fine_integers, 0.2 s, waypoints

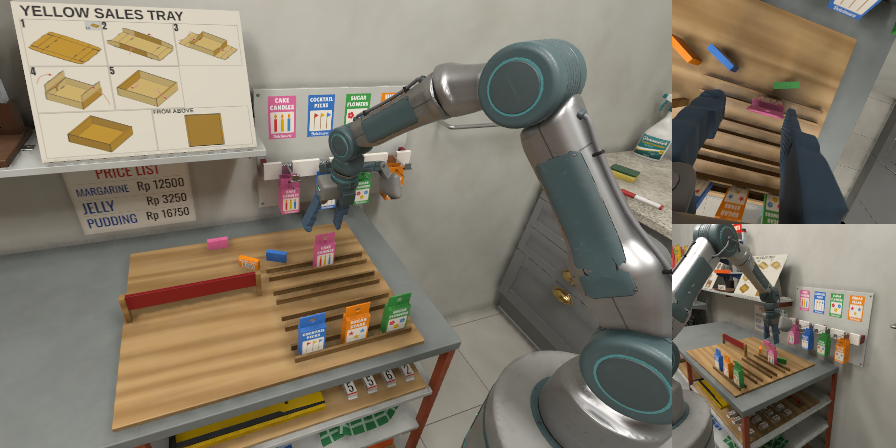R 661 122 955, 18 -2 -98, -14 -99 -1, 68. Base. Camera -17 554 1507, 69 -44 -57, -49 -87 7
66069,12226,95542,31140,-2238,2848,6815,0,0,0

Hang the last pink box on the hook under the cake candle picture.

64050,11574,95317,31153,-2101,2836,6815,2,-4,0
